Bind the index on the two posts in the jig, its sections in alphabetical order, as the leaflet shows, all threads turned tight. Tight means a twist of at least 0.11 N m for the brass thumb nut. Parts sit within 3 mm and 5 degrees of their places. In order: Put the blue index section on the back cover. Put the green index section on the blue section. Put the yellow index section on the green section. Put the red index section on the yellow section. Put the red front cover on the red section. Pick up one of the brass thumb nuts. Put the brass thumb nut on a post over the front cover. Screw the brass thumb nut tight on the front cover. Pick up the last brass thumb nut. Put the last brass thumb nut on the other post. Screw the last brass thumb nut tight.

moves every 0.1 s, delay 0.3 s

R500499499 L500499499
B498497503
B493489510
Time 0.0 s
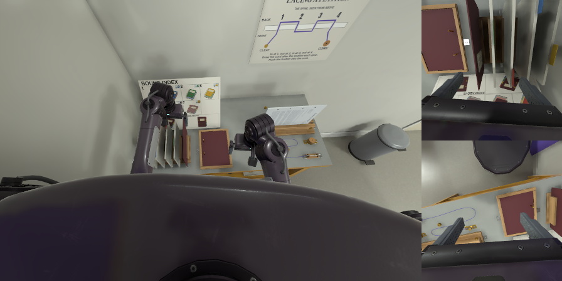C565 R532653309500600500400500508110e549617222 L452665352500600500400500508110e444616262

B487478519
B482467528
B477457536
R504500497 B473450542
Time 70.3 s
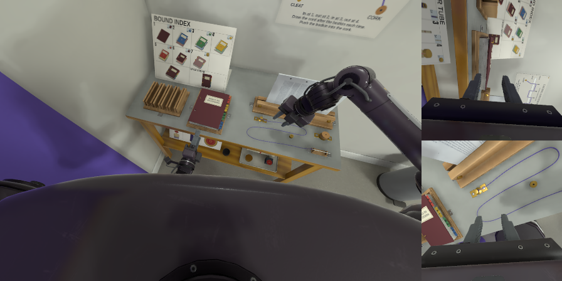C565 R574645340486598516580521444037e616571264 L482659334529505596502400505040e413612230

R526518495495489494500
R517512496497493496500
R508505498
R502500499500499499500
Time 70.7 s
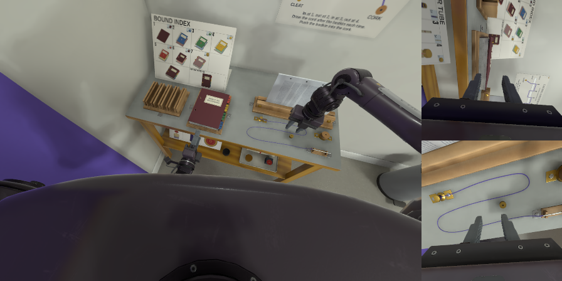C565 R591657337497600502593504462037e614568269 L482659334529505596502400505040e413612230

R499499499
hold
hold
hold
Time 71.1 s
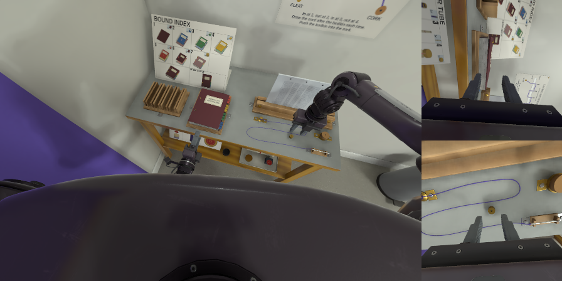C565 R595660337499600500594500467037e614568270 L482659334529505596502400505040e413612230

R498499499
R497498500
hold
hold
hold
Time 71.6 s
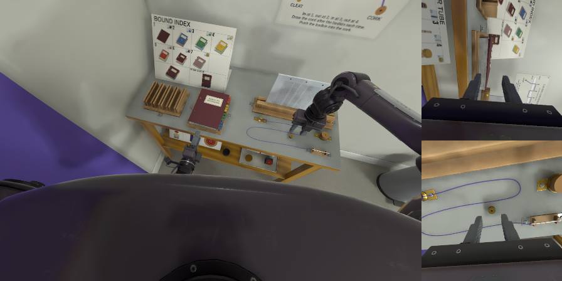C565 R594660337499600500594500467037e614568270 L482659334529505596502400505040e413612230

R500507499
R500514499
R500519499
R500521499
R500519499
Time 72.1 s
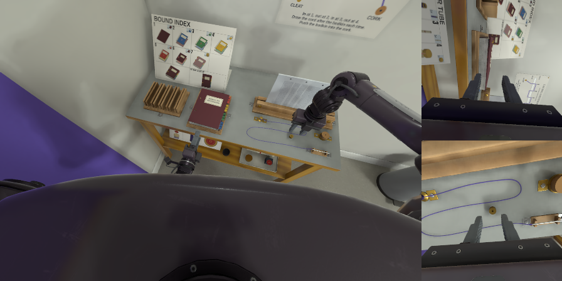C565 R594662337500600500594500467037e613569270 L482659334529505596502400505040e413612230

R500514499
R499508499
hold
hold
